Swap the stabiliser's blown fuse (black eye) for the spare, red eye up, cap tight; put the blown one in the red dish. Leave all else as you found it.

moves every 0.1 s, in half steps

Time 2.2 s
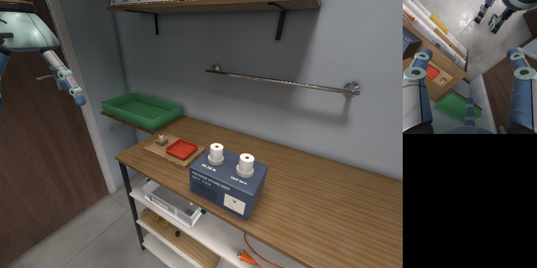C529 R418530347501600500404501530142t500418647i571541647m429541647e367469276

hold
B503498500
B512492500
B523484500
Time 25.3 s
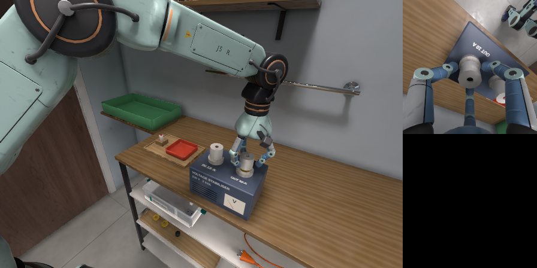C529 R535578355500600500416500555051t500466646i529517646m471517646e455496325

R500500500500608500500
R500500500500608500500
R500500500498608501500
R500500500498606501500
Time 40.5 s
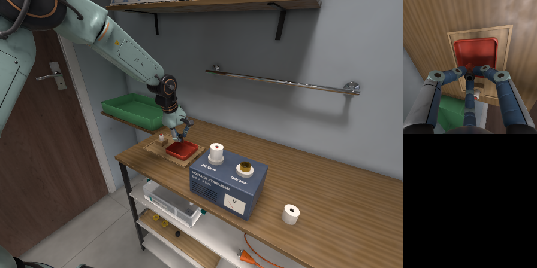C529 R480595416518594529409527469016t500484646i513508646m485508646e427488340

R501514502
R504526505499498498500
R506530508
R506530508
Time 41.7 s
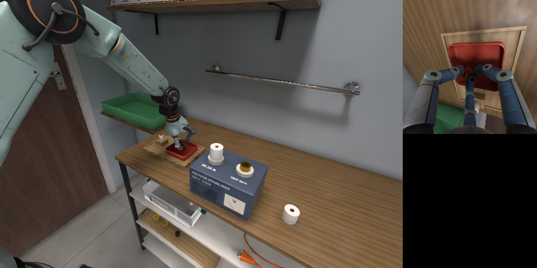C529 R482606418518594529410528467027t500478646i518510646m481511646e430493345

Ri504503500
R498488501
R497468502499498498500t500498500i502501500m498501500
R485460510493492501500
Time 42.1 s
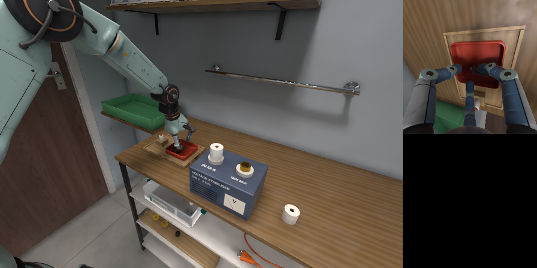C529 R481602419519594528410528466036t500474646i522513646m477513646e429491344

R466468521485484504500
R455480530481478505500
R453490531481476505500
R452496530482476506500
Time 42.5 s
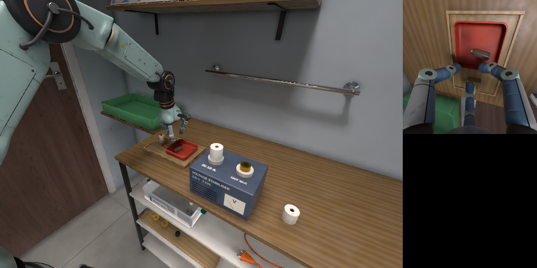C529 R472597424512597519416520450039t500473646i524514646m476514646e427493347

R451496531482476506500
R451496531481474508500
R453496531482474509500
R457498529485478510500
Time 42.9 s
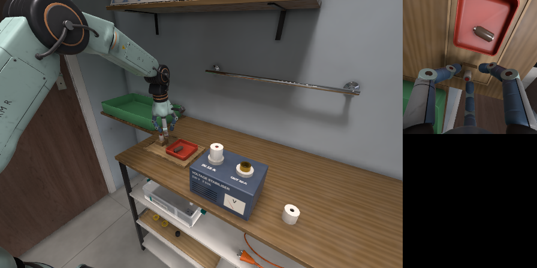C529 R462596430505600506426508433039t500473646i524514646m476514646e426499354

R461498525488480507500
R475498517492486506500
R489500506
hold
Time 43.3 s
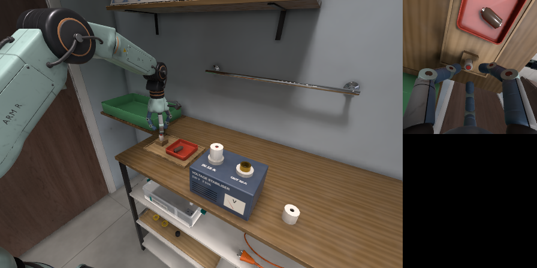C529 R456596434500600500433500426039t500473646i524514646m476514646e425503359

hold
R500504500i499500500m501500500
R500520503t500502500i497498499m503498499
R498538504t500505498i493496497m508496497
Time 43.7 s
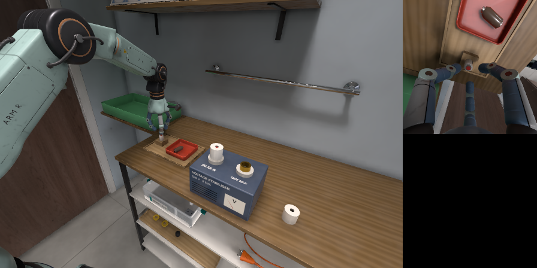C529 R456598434500600500433500426038t500473646i523513646m477513646e425504359

R498546504t500504500i496498500m504498500
R498542504500498500500t500503501i498499501m502499501
R500524503i499499502m501499502
Rt500504501i497498501m503498501
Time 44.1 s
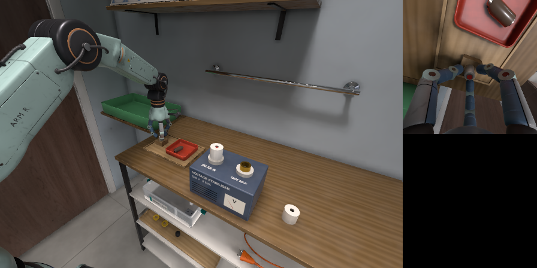C529 R455606435500600500434500425029t500477647i519511646m481511646e426507362

Rt500505500i496498500m504498500
Rt500506500i495497500m505497500
Rt500506500i495497500m505497500
Rt500505500i496497500m505497500
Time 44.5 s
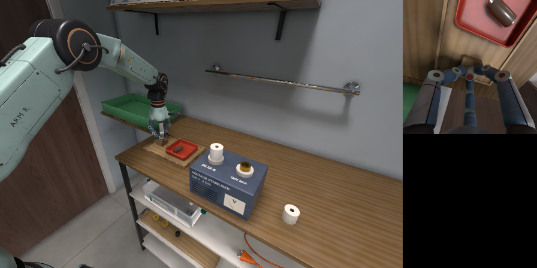C529 R455606435500600500434500425018t500483647i515509647m485509647e426507362

Rt500503498i497498498m503498498
Rt500506496i491495495m508495495
R500498500t500510494i486492491m513492491
R500476500t500511495i486492492m514492492
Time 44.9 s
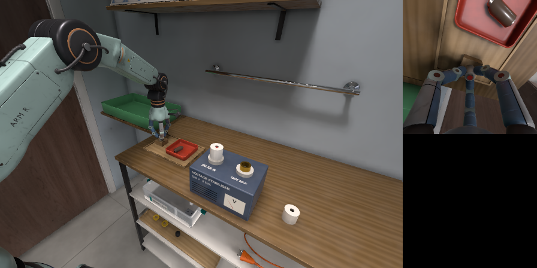C529 R455606435500600500434500425016t500484646i514508646m486508646e426507362

R500452500
R503432495500502500500m513493493
R510416490500504500500
R515406486500504500500
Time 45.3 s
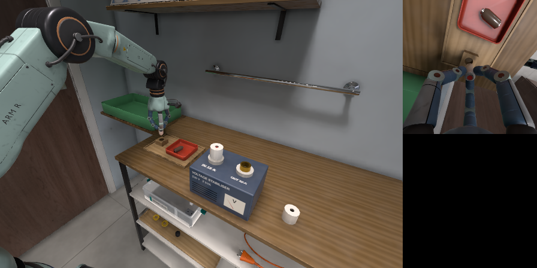C529 R456592434500600500432500426015t500484646i514508646m487508646e425502357

R519400482500506500500
R523402477498508501500
R527400473498508501500
R539412462500512500500
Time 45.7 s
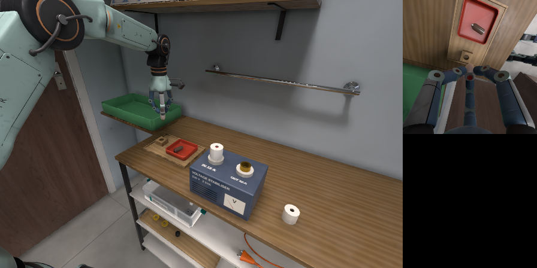C529 R461570429500600500428500430015t500484646i514508646m487508646e425495351

R552430449500516500500
R565448437498520501500
R570466430497520500500
R573482428499522498500
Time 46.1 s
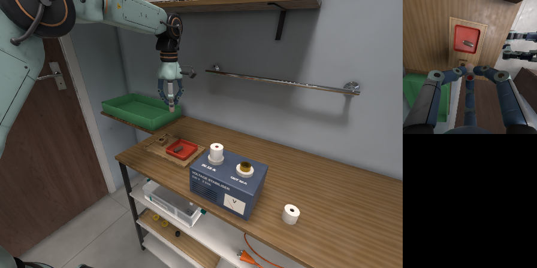C529 R475558415500600500419500441015t500484646i514508646m487508646e428490343

R575492427500524500500
R578496424500524500500
R576500425497522500500
R576500425497522500500
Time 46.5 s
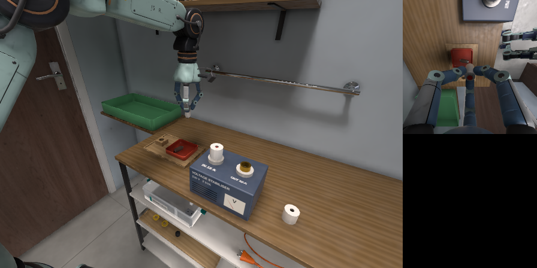C529 R491556399500600500410500456015t500484646i514508646m487508646e432487336

R575502424499524498500
R575500424499524498500
R576498425499524498500
R576500428500522500500
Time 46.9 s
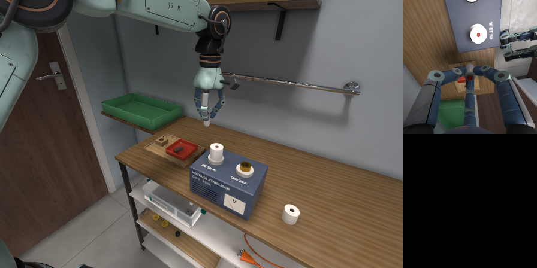C529 R508556382500600500404500473015t500484646i514508646m487508646e438487331

R576504425500522500500
R575508424499524498500
R571518429499522498500
R566534436499520498500
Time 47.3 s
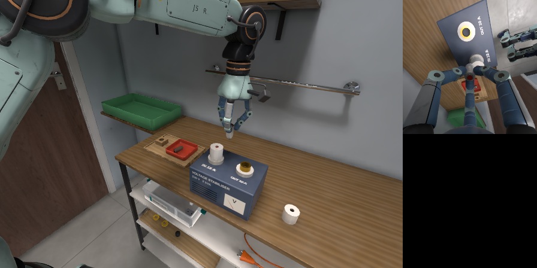C529 R525558366500600500400500490015t500484646i514508646m487508646e447490327

R558550442499518498500
R542548457499514498500
R527538473500508500500
R513520487500504500500
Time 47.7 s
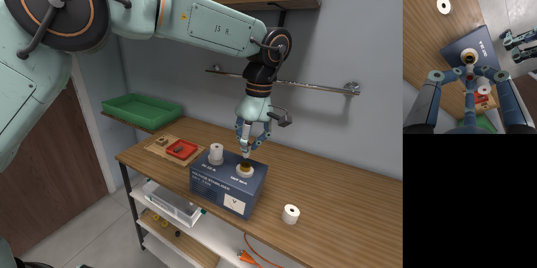C529 R534568356500600500400500501015t500484646i514508646m487508646e454495325

hold
R500500500499500498500
hold
R500502500i487492493m512492493
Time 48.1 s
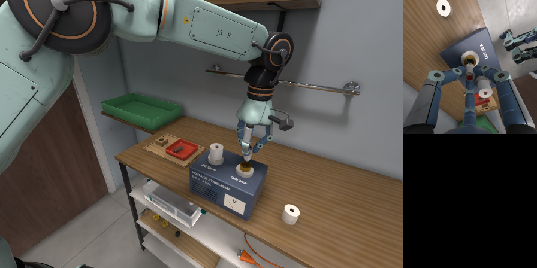C529 R535569355500600500400500501015t500484646i514508646m487508646e455495325

R500510500
R500520500
R500524500
R500524500
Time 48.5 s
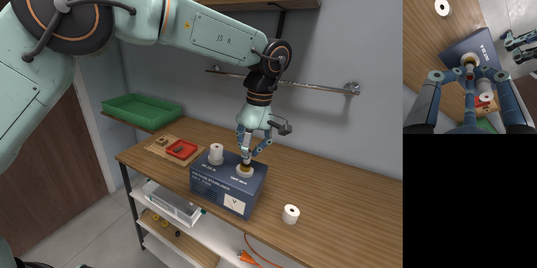C529 R535573355500600500400500501015t500484646i514508646m487508646e455495325

R500522500
R500522500
R500522500
R500520500
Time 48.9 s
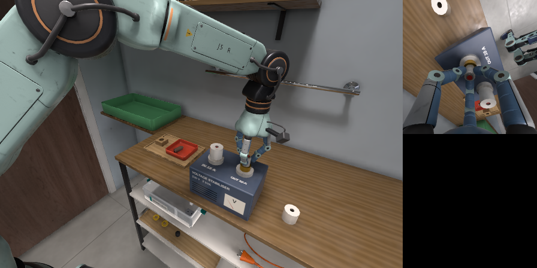C529 R535578355500600500400500501015t500484646i514508646m487508646e456496325

R500512500
hold
hold
Rt500508496i491493495m509494495
Rt500503499i497498499m503498499
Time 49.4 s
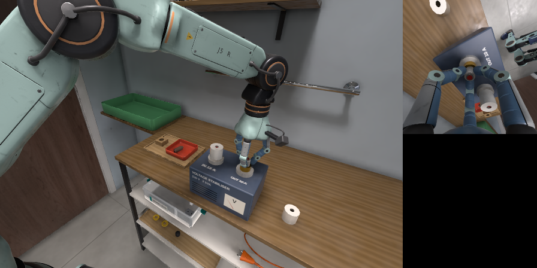C529 R535579355500600500400500501016t500484646i514508646m487508646e456496326

Rt500499500i501501500m499501500
R500494500
R500478500t500497500i502501500m498501500
R503460498t500500499i500500499m500500499
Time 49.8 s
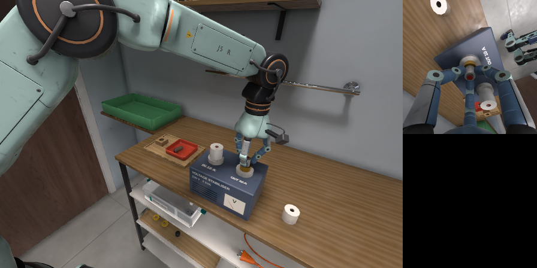C529 R535577355500600500400500501020t500482647i516509647m485509647e456496325

R517446489500504497500t500493500i506503500m494503500
R536446477502506496500t500482500i516509500m483509500
R554488468502508496500t500481500i517510500m483510500
R566536464500508497500t500487500
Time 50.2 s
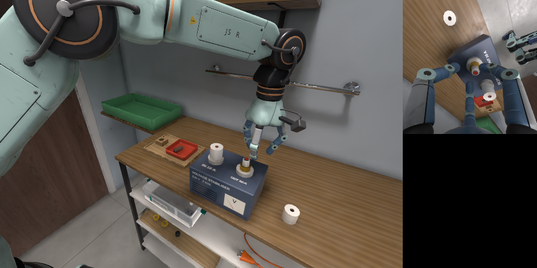C529 R542568351503600501400503505049t500466647i528516647m472516646e459497323

R566564464500508497500m494504500
R560572466502508496500
R555574467502508493500
R555576467502508493500
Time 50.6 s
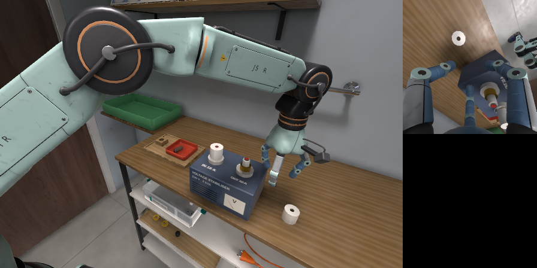C529 R556584343505600501401505511061t500461647i533520646m467519646e470508321

R554572468501508494500
R549568472502508496500
R538554478502506496500
R526536485
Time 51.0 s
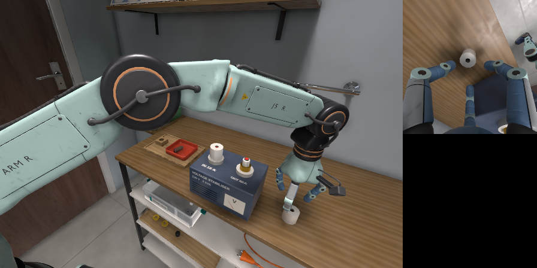C529 R566598337507600502402507517061t500461647i533520646m467519646e478519318

R512518493500502497500
R503506498
hold
hold
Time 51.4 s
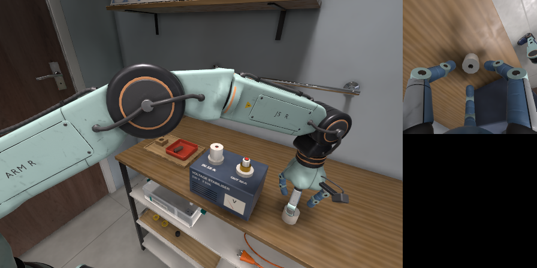C529 R568600336509600502402508518061t500461647i533520646m467519646e479521317

R500516500t500501500m501500500
R500532500t500505499i495497499m505497499
R500542500t500501500i500500501m500499500
R500544500t500505499i494496499m506496499
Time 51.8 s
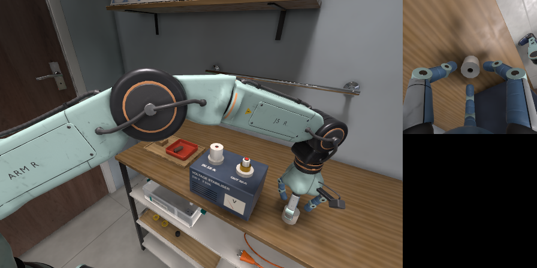C529 R568606336509600502402508518056t500464646i531518646m469518646e480523318

R500540500t500504501i497498501m503498501
R500532500t500511500i490494500m510495500
R500518500t500511501i491495501m509495501
R500508500500498500500t500506500i495497500m505498500
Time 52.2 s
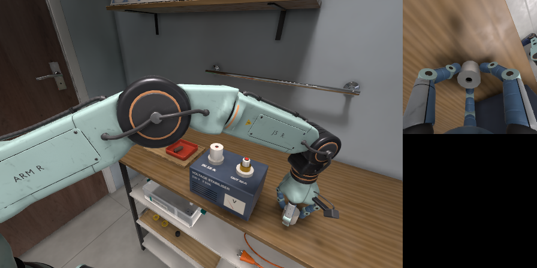C529 R568613336509600502402508518039t500473647i524514647m476514647e481526318

Rt500505498i494496497m506496497
R499502498500502500500t500509495i488493494m512493494
Rt500513494i484491492m516490492
hold
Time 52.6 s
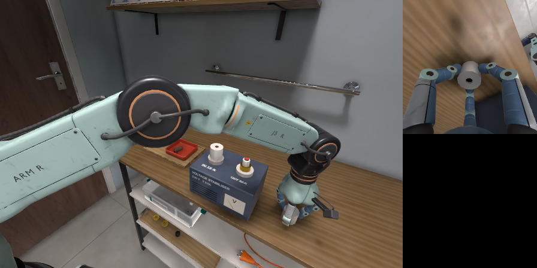C529 R568613336509600502402508518035t500475646i522513646m477513646e481526318

hold
R500476500i485491493
R497452502500498500500m516491492
R486432508500496500500
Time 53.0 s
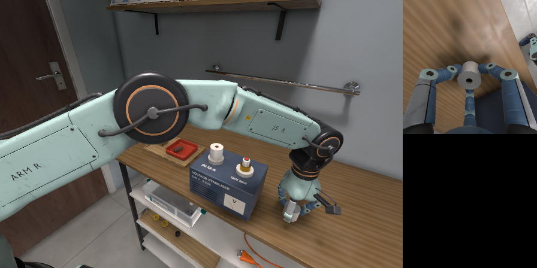C529 R568608336509600502402508517035t500475646i522513646m477513646e480523318

R474420515502494499500
R465412520502492499500
R459412522502492499500
R457412523503492500500
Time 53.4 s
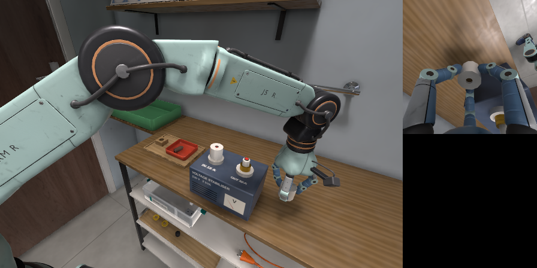C529 R561590340510599504401510512035t500475646i522513646m478513646e471510319

R454412526503490500500
R447422529503488500500
R439434535502488499500
R430456540503486498500
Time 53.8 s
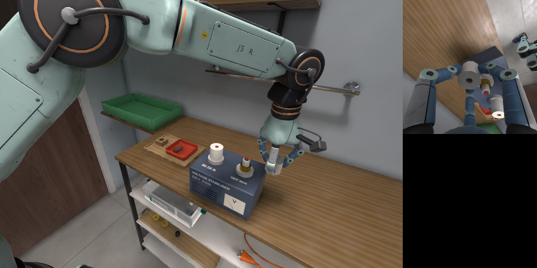C529 R549572347511599507401511504035t500475646i522513646m478513645e459497320

R425478541504484499500
R436492535504486499500
R457498523502490499500
R477502513
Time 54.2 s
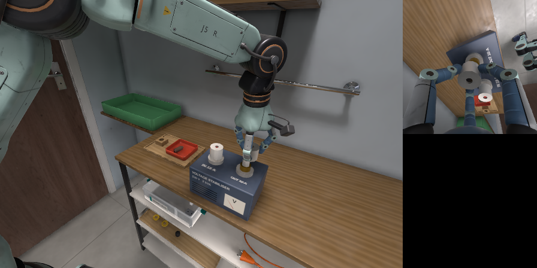C529 R535570354512599510401513494035t500475646i522513646m478513645e448488321

hold
hold
hold
R502514499501500502500
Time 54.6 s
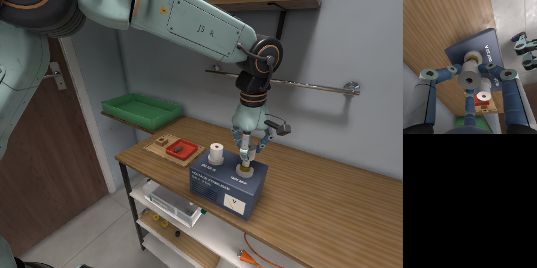C529 R535570355512599510401512494035t500475646i522513646m478513645e447488321

R500530497
R499532496
R496526495
R498520497
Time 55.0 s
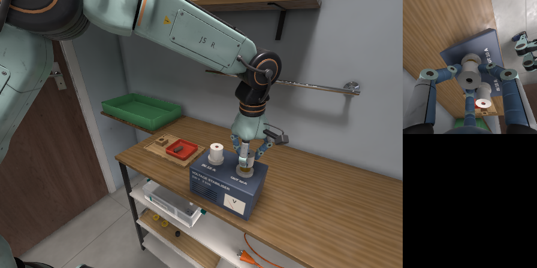C529 R534576354511599511401512494035t500475646i522513646m478513645e448489322

R500514500
R502508503
R504504505
R506504508
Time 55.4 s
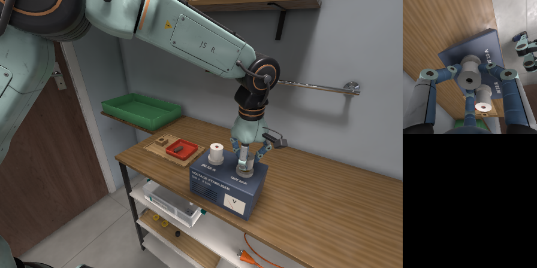C529 R534578354511599511401512494035t500475646i523513646m478513645e449489322

R506504508m514491494
R504502505496500501500
R504502505492500503500
R505502506492500506500m515489493
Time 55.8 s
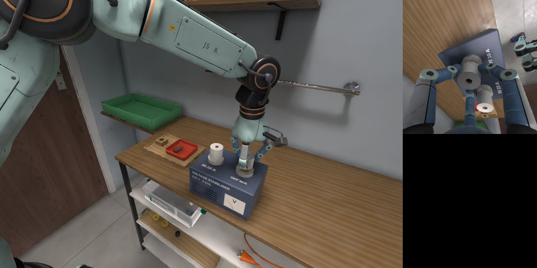C529 R535578355509599507401510494035t500475646i522513645m477514646e451491323

R504502505492500506500
R501502502495500504500
R500504500
hold
hold
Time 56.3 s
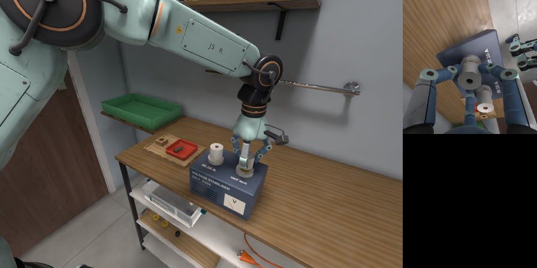C529 R535578355506600504400507493035t500475646i522513645m477514646e452493324

R500502500501532502500t500513494i483490492m517488491
R500504500502566503500m518487491
R500504500505588503500
R500502500505600503500
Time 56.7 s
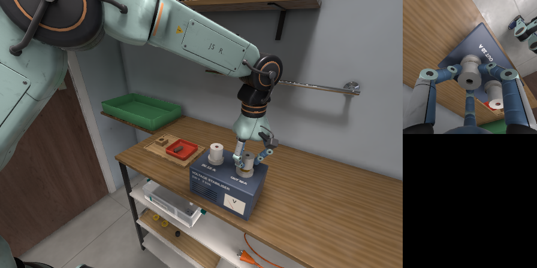C529 R535578355506600503406505534035t500475645i522513645m478513646e452493324

R503502500505606503500
R503504500506608505500
R501502502508606504500
R501502502507608502500
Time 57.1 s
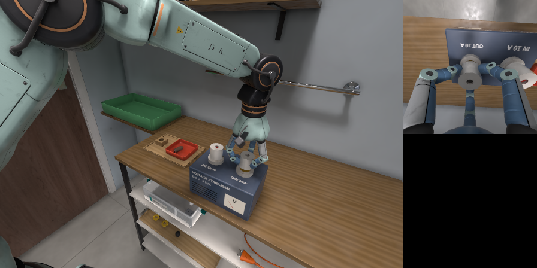C529 R535579355506600503460500592035t500475645i522513645m478514646e452493324

R503504500505608503500t500513495i482491492m518487490
R503504500506608505500
R503502500508608504500
R503502500507608502500
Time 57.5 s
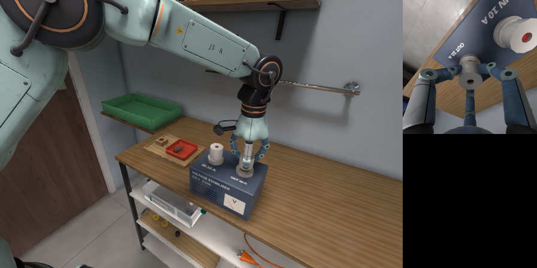C529 R535579355506600503539495592035t500476645i523513646m478514646e452493324

R503504500507608502500
R503504500507608502500
R503502500508608504500
R503504500507608502500i480492491m517486490
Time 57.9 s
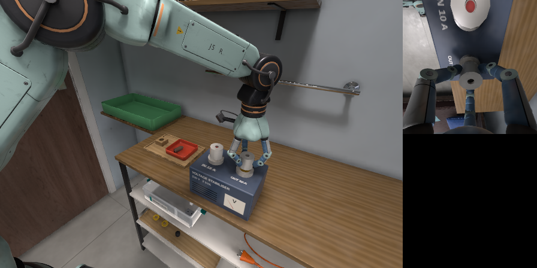C529 R535579355505600503594494535035t500476645i523513646m478514646e453493325

R503504500507608502500
R503502500507608502500
R504502499507608502500
R504504499506606501500
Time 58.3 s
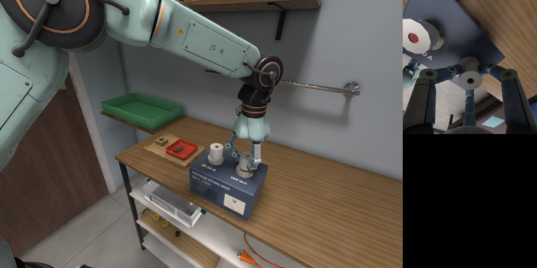C529 R535579355505600503589497455035t500475645i522513646m478513645e453493325

R502504499506608501500
R502502499507608502500
R502502499507608502500
R502504499507608502500i482491491m518489491
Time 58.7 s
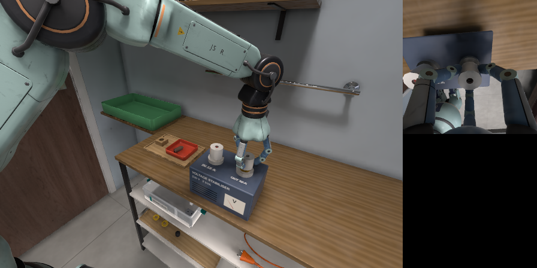C529 R535579355505600503528502404035t500475645i522513646m477512645e453493324

R502504499506606501500
R502502499504608502500
R502502499505606503500
R502502499505604503500
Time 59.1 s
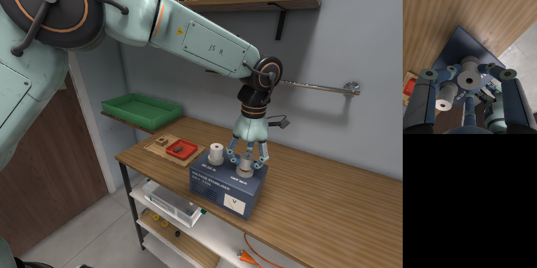C529 R535579355506600503450506414035t500474645i522512646m477512645e453493324

R502502499504588502500
R503502500504570502500t500511496i487494494m514492494
R503502500503538500500t500504499i496498499m505497499
R503502500500514500500t500499500i501500500m499500500
